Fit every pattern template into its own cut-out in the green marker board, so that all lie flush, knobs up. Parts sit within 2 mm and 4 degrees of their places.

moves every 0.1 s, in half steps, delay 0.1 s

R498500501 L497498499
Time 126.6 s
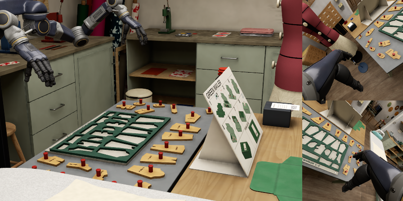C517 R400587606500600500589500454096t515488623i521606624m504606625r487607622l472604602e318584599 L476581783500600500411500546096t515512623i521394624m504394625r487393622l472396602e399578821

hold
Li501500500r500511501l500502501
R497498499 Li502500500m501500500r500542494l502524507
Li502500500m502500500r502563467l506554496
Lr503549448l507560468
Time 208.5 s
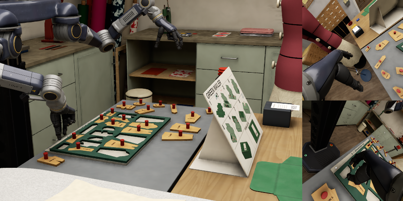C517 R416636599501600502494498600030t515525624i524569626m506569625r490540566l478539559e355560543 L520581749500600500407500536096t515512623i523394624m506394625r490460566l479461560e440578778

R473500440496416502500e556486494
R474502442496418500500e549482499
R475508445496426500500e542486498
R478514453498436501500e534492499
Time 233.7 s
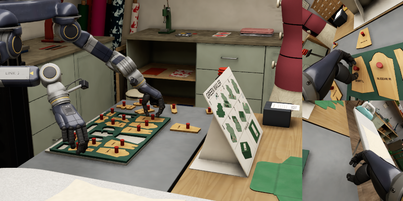C517 R442625543500600500563500422030t515524624i524569625m506569625r490540566l478539560e348572546 L501642676497600505400497491029t515475624i524431626m507431625r490459565l479461558e457599748

L484474617498462496500e442504563
L483488631498456494500e426508567
L482504624496458495500e419510560
L485514604497466497500e424508547
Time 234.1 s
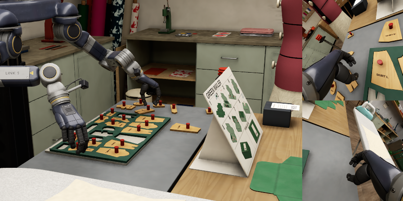C517 R442625543500600500563500422030t515524624i524569625m506569625r490540566l478539560e348572546 L498636699499600503406500465030t515475624i524430626m507431625r490459566l478461559e445600761

L489518567497478499500
L495516535497488499500
L496510512
L499502503
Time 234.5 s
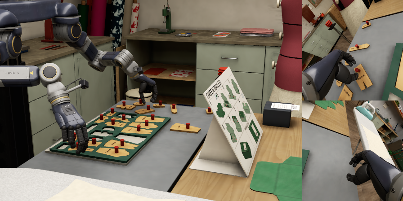C517 R442625543500600500563500422030t515524624i524569625m506569625r490540566l478539560e348572546 L496640715500600499414500449030t515475624i524430626m507431625r490459566l478461559e432602768

hold
hold
L499506503t500496500i499506499m500505500
L501514502t500495500i499507499
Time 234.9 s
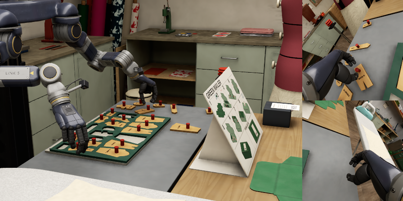C517 R442625543500600500563500422030t515524624i524569625m506569625r490540566l478539560e348572546 L496640715500600499414500448030t515475624i524430626m507431625r490459566l478461559e432602768

L500520500t500495500i500506500m500506500
L500524500t500496500i500504500m500506500
L498522501t500496500i500505500m500506500
L498516501t500496500i500505500m500506500
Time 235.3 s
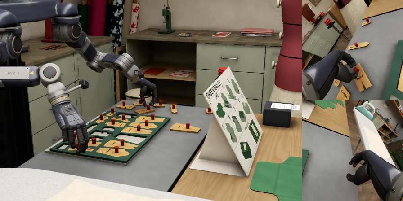C517 R442625543500600500563500422030t515524624i524569625m506569625r490540566l478539560e348572546 L496644715500600500414500448017t515470624i524438626m507438626r490459566l478461559e430603768

L498510501t500496500i500505500m500506500
Lt500496500i500505500m500506500
Lt500500499i500502500m500501499
Lt500497499m499501499r500500499l501500499
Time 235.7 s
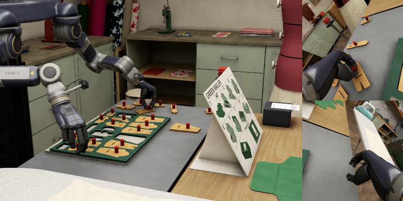C517 R442625543500600500563500422030t515524624i524569625m506569625r490540566l478539560e348572546 L496647715500600500414500448008t515467625i524443626m507445626r490459566l478461559e430604768

Li499501499r500500498l501500498
L498498501
L497490499502506499500r500500498l500500498
L495480498502516499500
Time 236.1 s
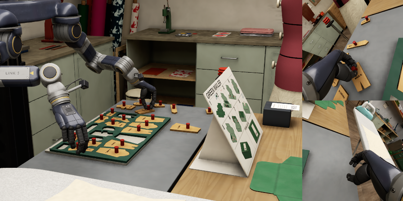C517 R442625543500600500563500422030t515524624i524569625m506569625r490540566l478539560e348572546 L496647715500600500414500449008t515466624i524443626m506444626r490460564l479461558e430604768

L489468494500536500500e492464534
L485458489498558501500e481444549
L481456486500576500500e468428559
L476460484500586500500e462416559
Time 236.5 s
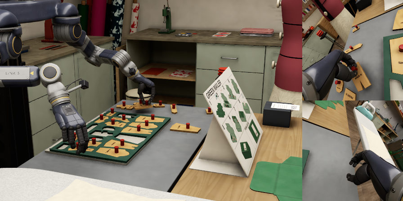C517 R442625543500600500563500422030t515524624i524569625m506569625r490540566l478539560e348572546 L494639713500600500402500480008t515466624i523443626m506444626r491460563l479461557e428597774

L475474482500588500500e467410551
L477486481498586501500
L480494484498580501500
L481498486498574501500
